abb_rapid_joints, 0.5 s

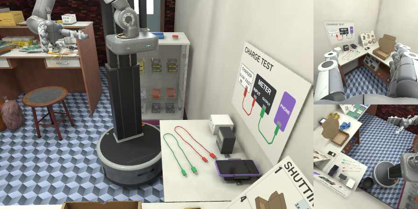R joints 94 30 1 120 26 118 -104, 291 -360 421, 93 36 -10, 36 -93 4, 152, tips 0 -92 176, 30 90 178, 0 90 178, -30 90 178. Torso joints 868. Base. Camera 1293 -398 644, -77 37 -52, 44 90 0
MoveAbsJ [94.5,29.9,1.4,119.9,25.7,118.3,-104.3], vmax, fine, tool0;
g_MoveTo 152.3;
Set_thumb [0.0,-92.3,176.1];
Set_index [30.3,90.1,178.2];
Set_middle [0.0,90.1,178.2];
Set_ring [-30.3,90.1,178.2];
Set_torso [867.7];
Set_base [0.0,0.0,0.0];

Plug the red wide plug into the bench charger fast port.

MoveAbsJ [94.7,29.7,1.6,119.9,25.7,118.4,-104.1], vmax, fine, tool0;
Set_torso [813.5];
